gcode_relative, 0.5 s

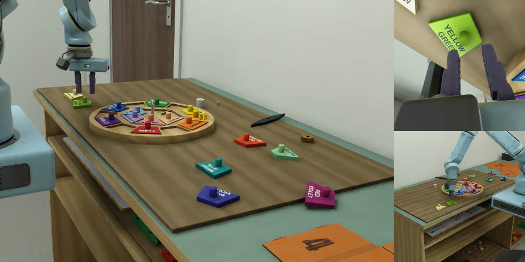R 374 374 818, 0 0 -100, 85 -53 0, 25. Base. Camera 3 -894 1126, 48 82 -31, 87 -50 4

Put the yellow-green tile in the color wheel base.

G91 G1 X3.8 Y4.8 Z-23.1 A0.0 B0.0 C0.5 S21.4
